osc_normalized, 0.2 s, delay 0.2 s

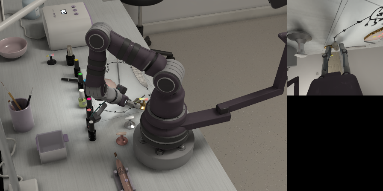R 181 38 24, 39 -59 -70, 83 56 0, 26. Camera -694 312 831, 72 -26 -65, -32 -95 3

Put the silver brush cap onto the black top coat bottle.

[0.000, 0.000, 0.000, 0.000, 0.000, 0.000, 0.44]
